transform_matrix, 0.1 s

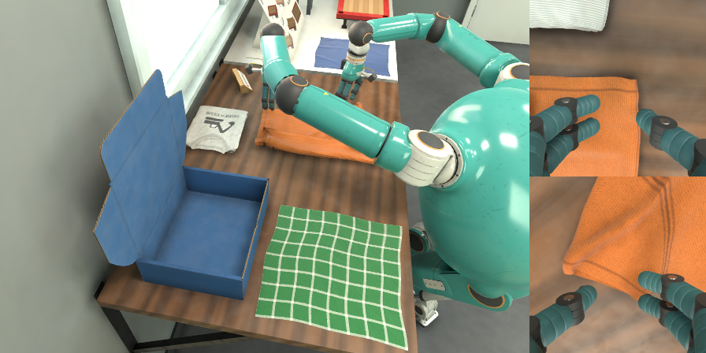R 502 -21 50, -1 0 -100, -14 99 0, 36, tips 0 -27 146, 12 26 147, -12 26 147. L 655 199 53, 0 0 -100, 64 -77 0, 31, tips 0 25 145, 12 -23 146, -12 -23 147. Base. Camera -168 923 825, 53 -45 -72, -64 -77 1
right matrix: -0.990 -0.138 -0.007 0.502 -0.138 0.990 -0.004 -0.021 0.007 -0.003 -1.000 0.050; gripper: 0.036; thumb: 0.000 -0.027 0.146; index: 0.012 0.026 0.147; middle: -0.012 0.026 0.147
left matrix: 0.768 0.640 0.004 0.655 0.640 -0.768 0.003 0.199 0.005 0.001 -1.000 0.053; gripper: 0.031; thumb: 0.000 0.025 0.145; index: 0.012 -0.023 0.146; middle: -0.012 -0.023 0.147
base: 0.000 0.000 0.000

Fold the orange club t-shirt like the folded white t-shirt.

right matrix: -0.990 -0.139 -0.006 0.506 -0.139 0.990 -0.003 -0.020 0.006 -0.002 -1.000 0.039; gripper: 0.035; thumb: 0.000 -0.026 0.146; middle: -0.012 0.025 0.147
left matrix: 0.760 0.650 0.003 0.655 0.650 -0.760 0.003 0.196 0.005 0.000 -1.000 0.041; gripper: 0.028; thumb: 0.000 0.024 0.145; index: 0.012 -0.022 0.146; middle: -0.012 -0.022 0.147
